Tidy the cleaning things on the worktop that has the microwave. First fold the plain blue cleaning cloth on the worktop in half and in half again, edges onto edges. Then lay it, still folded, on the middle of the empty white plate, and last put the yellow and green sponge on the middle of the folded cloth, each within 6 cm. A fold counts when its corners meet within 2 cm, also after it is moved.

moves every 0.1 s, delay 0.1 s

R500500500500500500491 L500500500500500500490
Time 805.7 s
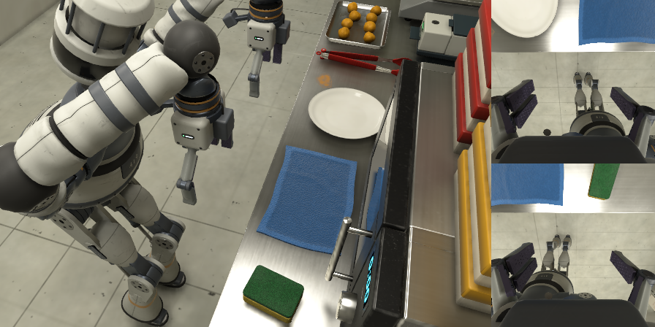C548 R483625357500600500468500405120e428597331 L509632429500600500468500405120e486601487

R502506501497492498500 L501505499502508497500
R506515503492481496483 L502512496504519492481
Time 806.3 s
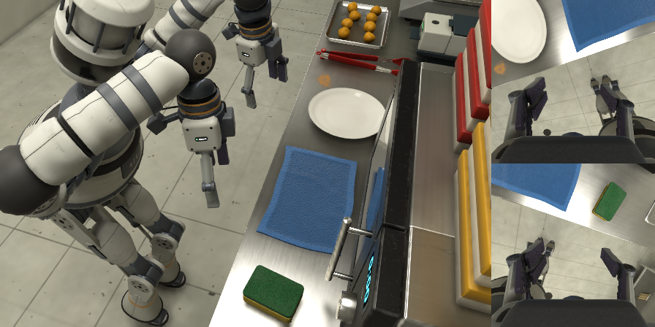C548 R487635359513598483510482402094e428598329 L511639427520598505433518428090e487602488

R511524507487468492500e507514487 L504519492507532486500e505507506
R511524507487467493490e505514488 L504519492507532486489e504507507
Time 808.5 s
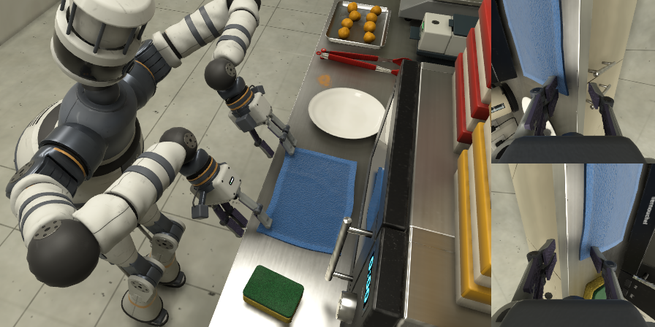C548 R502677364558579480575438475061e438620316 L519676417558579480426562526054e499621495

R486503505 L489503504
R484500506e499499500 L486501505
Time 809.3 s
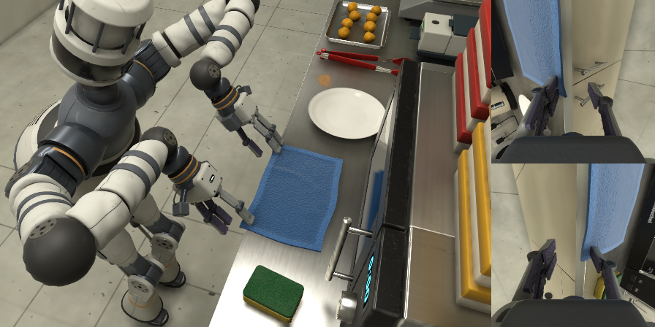C548 R495676366562576479571435475053e438619317 L514676419562575478429566525052e498621495

R520490493497500491470 L519492494497500491471
R508487497498500494500 L507488498
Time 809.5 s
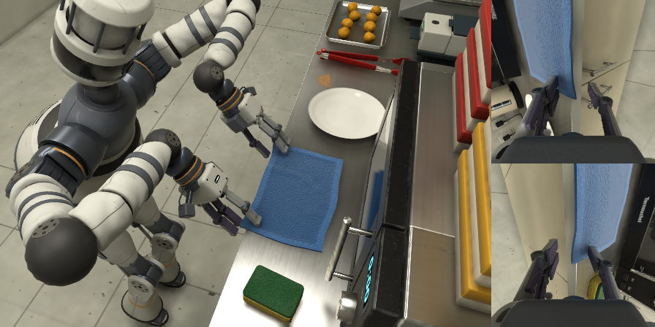C548 R500674365566571477567430477042e438619317 L518674418566571477433570523041e499621495

R497486501 L496486501
R496486502499500498474 L496486501499500498473
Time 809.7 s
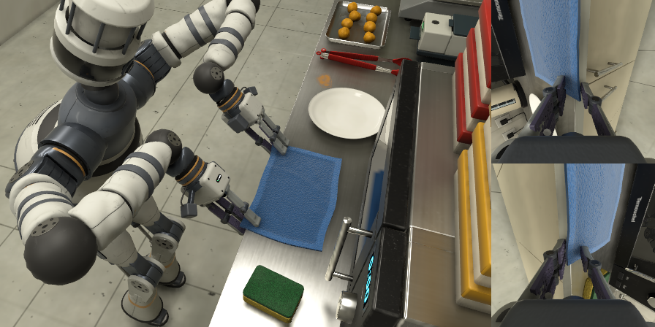C548 R499671365568570477566428477023e437617317 L517671418567570476434571523023e498620496

L498496501
hold
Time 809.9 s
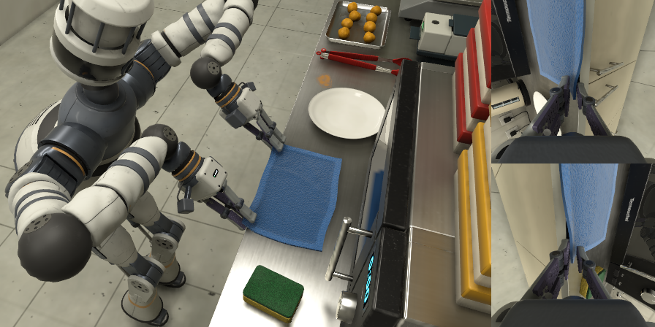C548 R499670365568569476566428478003e436616317 L517671418568570476434572523002e497619496

hold
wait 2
R495486502e494495498 L495485502
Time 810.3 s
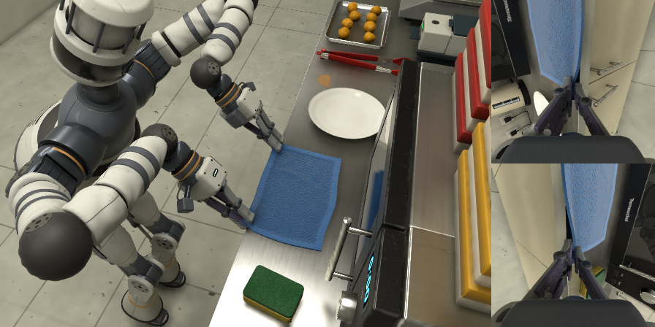C548 R499670365568569476566428478003e436616317 L517670418568569476434572523002e497619496

R489470503e488489500 L489470503
R484456505e483483501 L483456505
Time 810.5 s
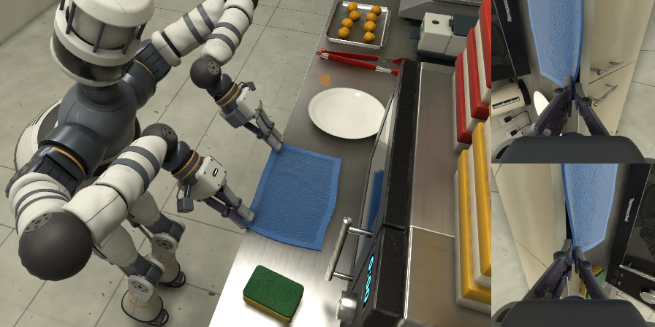C548 R498667366568569477566428478003e434615317 L516667419568569476434572523002e495617497

R482452506e486487501 L481452506e485480505
R480449507501500502500e487487503 L481449507501499502500e489486503
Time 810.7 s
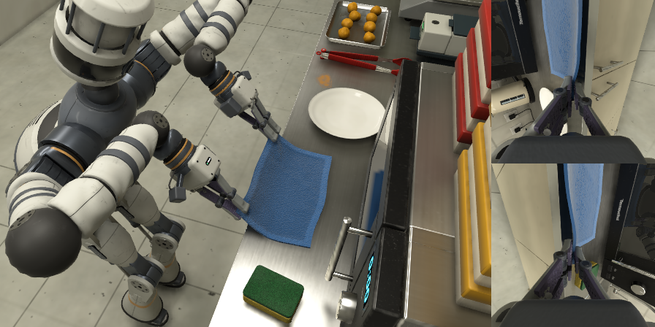C548 R494658367568569477566428478003e431611317 L512658420568569476434572522002e492613499

R479449507502500504500e491489504 L480450507502499504500e490487500
R479450507502500507500e495488507 L479453507503500506500e489485498
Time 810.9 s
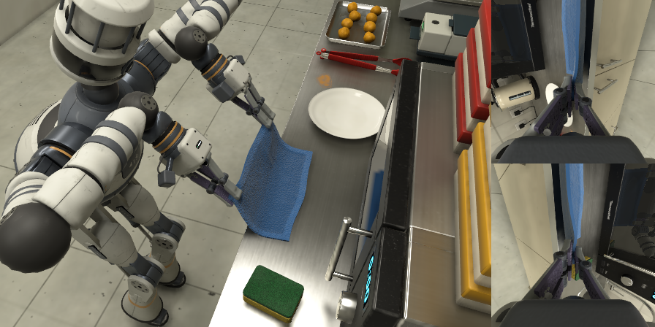C548 R490649368567570477567429477003e429609318 L509649421567571476433571523002e490611499

R480455507502500508500e496487509 L479460506503500508500
R484478506502501508500e499492507 L484482505503500508500
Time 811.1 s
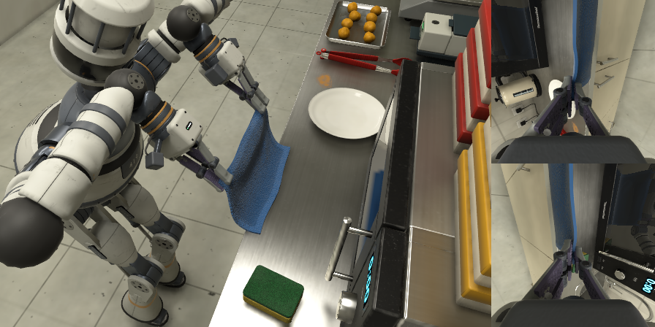C548 R486639370564574479570433476003e428607319 L504640423564574478430568524002e488607499

R490504504502501506500 L490506503502500506500
R501526500500500500500 L500527499500500500500
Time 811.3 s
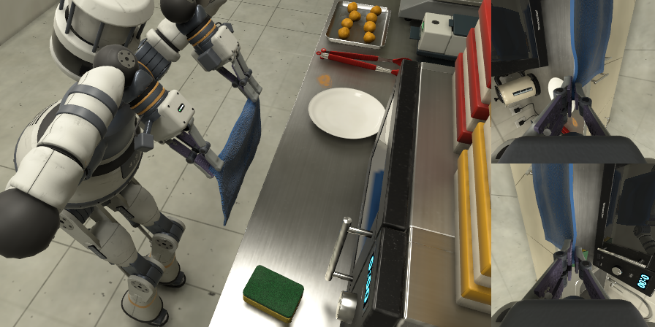C548 R483635371560577479573436475003e428606320 L501637424560577479427564525002e488607499

R511535496498500494500 L510536496498500494500
R525535491495500486500 L525532492496500486500
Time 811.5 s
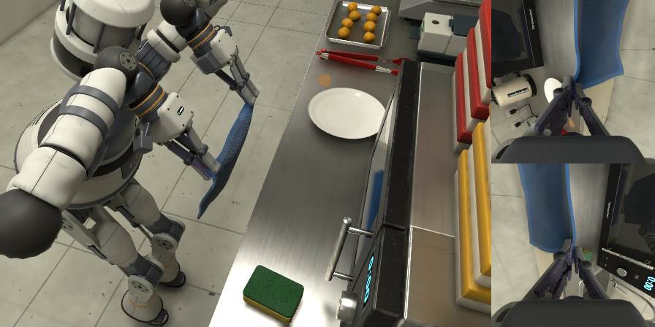C548 R484641371561576479572436475003e429608319 L502643423561576479428564525002e489609499

R538529487493500481500e514519492 L538523488494500481500
R546525484493499480500e518525492 L547520484493500480500
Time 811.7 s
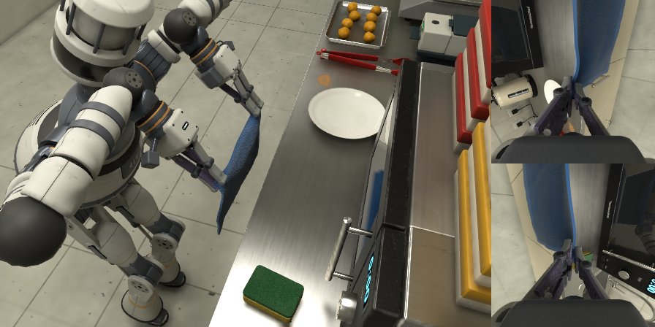C548 R489648369568569476565428477003e432612318 L507649422568569477434572523002e491612498

R551525483495499482500 L550522483493501482500e519526493
R556527481495500483500e518524496 L552527482494501483500e519527492
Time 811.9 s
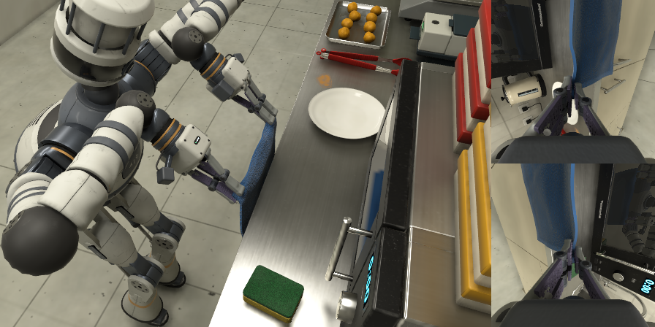C548 R498653365576559473556419481003e435617316 L517653418576559474444581519002e495616497

R559530480495500484500 L553530483494500485500
R553527482496500488500 L549528484496500488500
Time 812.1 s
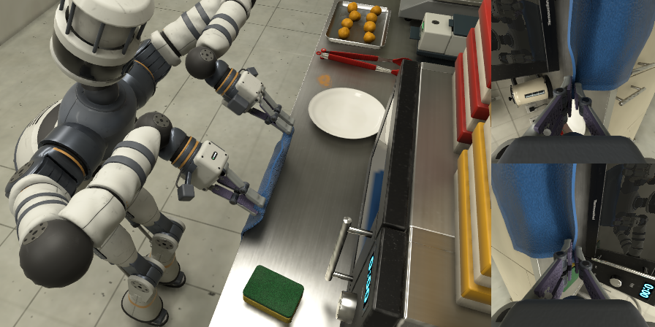C548 R509658362582550471547413484003e439621316 L527658415582550472453587516002e499621495

R542523485497499491500 L541522486497501491500
R527513490498499493500 L527513491498501493500
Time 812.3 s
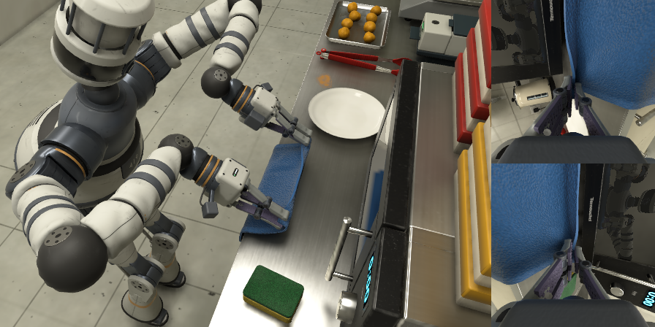C548 R520664358585544470541410486003e442626316 L536664411585544471459590514002e501625492

R515507495498499495500 L515507496498500494500
R505502498499500497500
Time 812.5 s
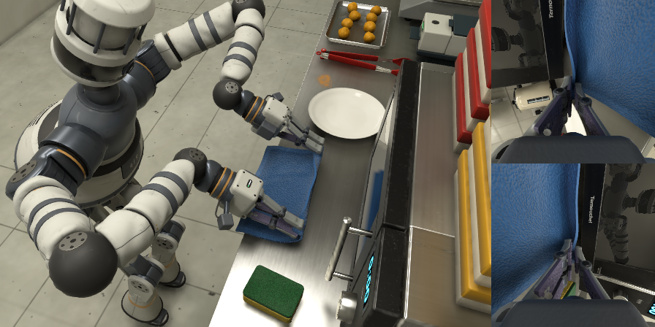C548 R524666356587539470537408487003e443627316 L541666410587540470463592513002e502627492

R497499501 L498499501
R481496506501500501500 L482496506500500502500
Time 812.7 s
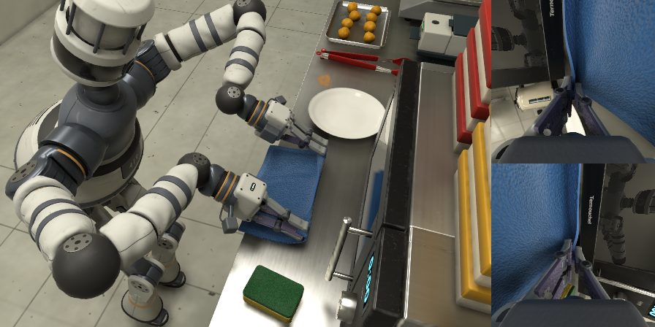C548 R525666356588538470536407488003e443628316 L542666410588538470464593512002e502627491

R466494512502500504500e493491499 L466494511501500505500
R453495515504501512500e490487499 L456495515504500512500e491485508
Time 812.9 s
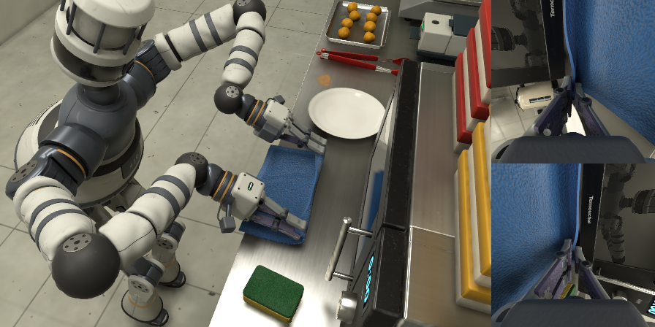C548 R521665358587539471537408487003e442626315 L538666411587539470463592512002e501625493

R452498515505501518500 L458497515507500517500e490484508
R467500511504500515500 L472500510506500515500
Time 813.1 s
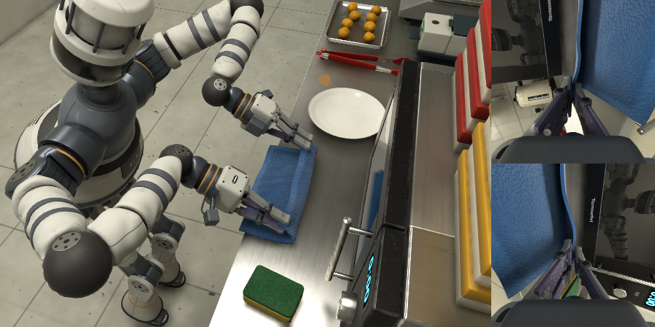C548 R511664361584547472544412484003e439623315 L529665414583547471455588515002e499622495

R486500505
hold
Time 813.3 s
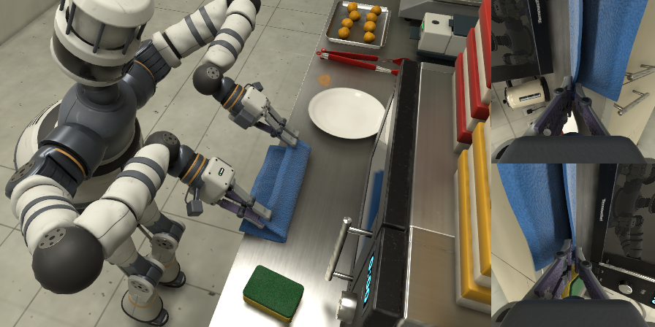C548 R505664363579555473552416482003e439622315 L524664416579555472448584518002e498621495

hold
L499500500
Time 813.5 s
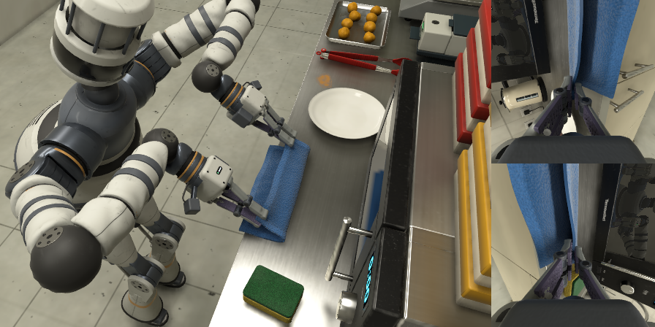C548 R505665363579555473553417482003e439622315 L524665416578556473447583518002e498621495

R500500500500500501500
R492502500503501509500 L493503500502500507500
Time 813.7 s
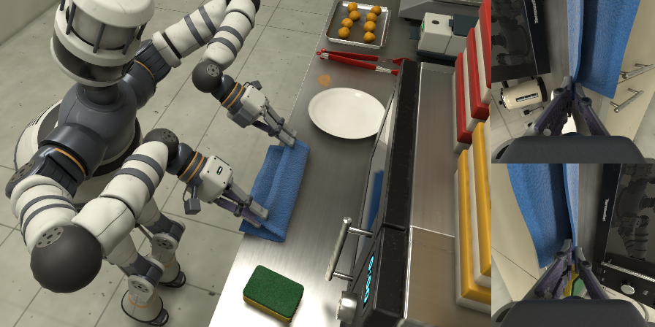C548 R505665363579555473553417482003e439622315 L524665416578556473447583518002e498621495

R478505501507501521500 L482506501506499518500
R473505503509500525500 L476506502507500521500
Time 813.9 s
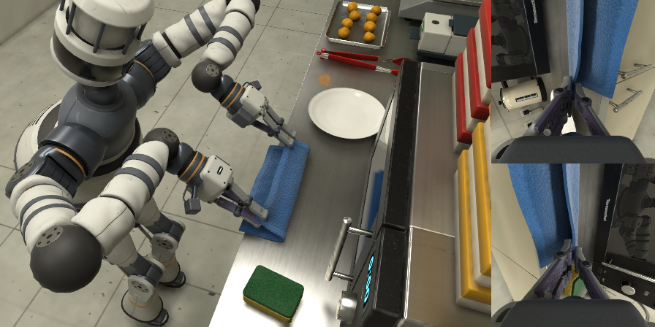C548 R504665363574561474558421480003e437620315 L522665416575560474443580520002e498620495

R479506504507499520515 L480505502505500515515
R489505504504500511500 L489505502
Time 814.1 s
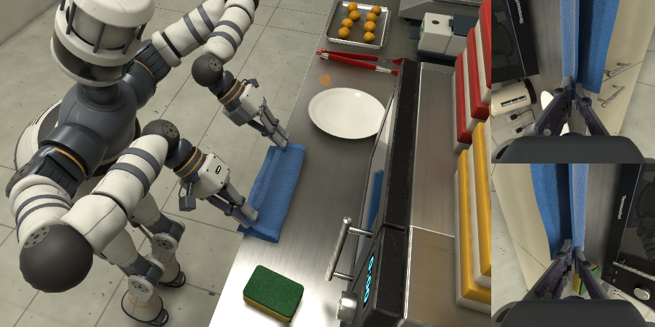C548 R498666364563574478570433476003e435619314 L517666416566571477432570523002e497618494

L496503502501500503500
L499501501
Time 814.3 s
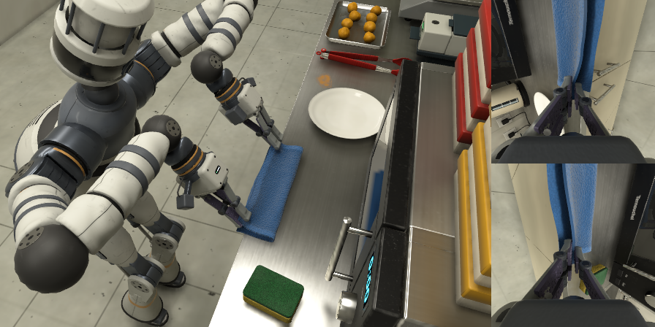C548 R496667365559578480574438474013e435619314 L515667417564574478430567524007e497618494

hold
hold
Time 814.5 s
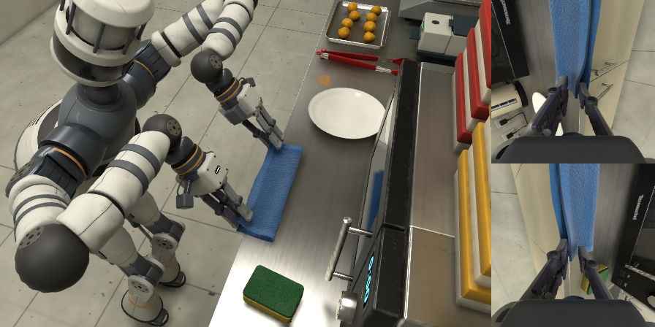C548 R496667365558579480574438474018e435619315 L515667417563574478430567524018e497618494

hold
R498500500 L498500500
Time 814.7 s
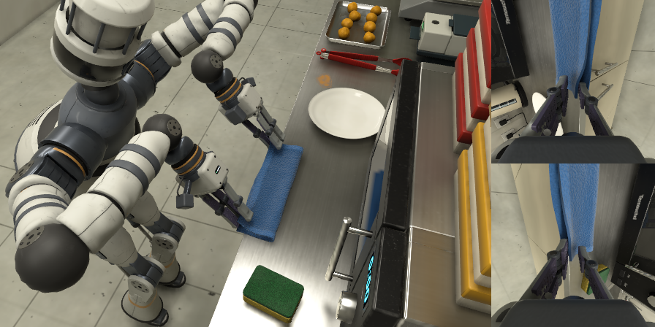C548 R496667364558579480574438474018e435619315 L515667417563575478429567524018e497618494

R487499504 L492499502
R478498511500500500508e500495503 L486499505500500500503e499498501
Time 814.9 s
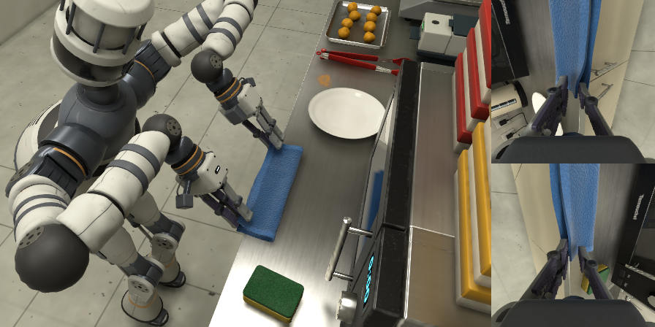C548 R495667365558579480574438474018e435619314 L515667417563575478429567524018e497618494

R488496529499500498500e517488520 L485497510e497499506
R507495546498500495516e535482540 L489496515500500500514
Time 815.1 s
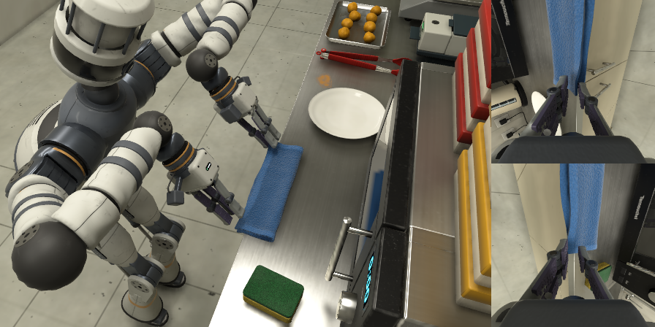C548 R491666369559578480574437474018e436617317 L511667419563574478430567524018e496617495

R520494558498500494500e542480555 L500489522
R522493561498500493523e538482560 L508482529500500500525
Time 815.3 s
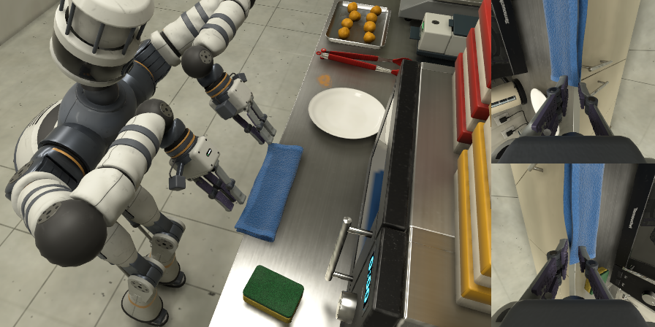C548 R495665380562575478571434475032e445613327 L511665423563574478430567524028e495617500

R521494561498499493500e533487562 L512482533
R522493561498499493508e527491563 L514486534500500500511
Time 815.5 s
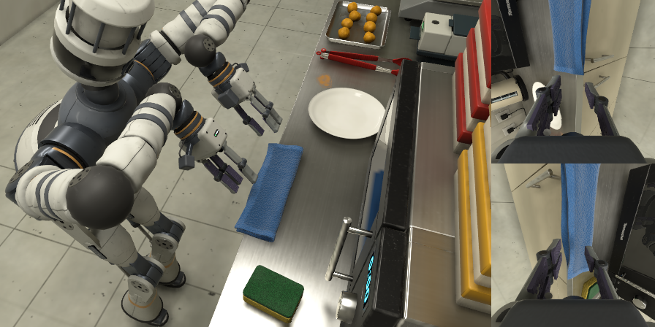C548 R499664391565572476568431476041e452610339 L513661429563574478430567524043e492619508

R522492561498499492500e521494563 L514493534
R522494558498499492505e516498561 L514498534501499500512
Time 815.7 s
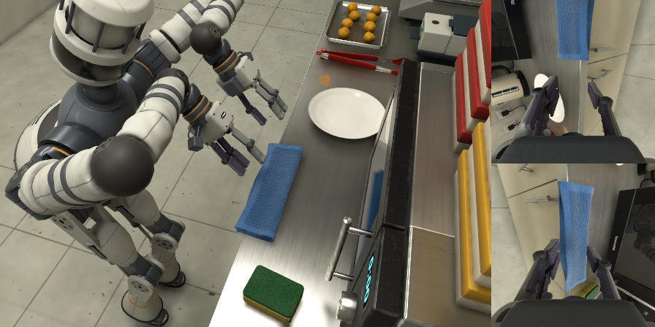C548 R504663403568569475565427478049e456609352 L516660436563574477430567524053e489623515

R519501549499499492500e512503552 L513496533
R515512537499499493500e510508541 L514492533500500500513
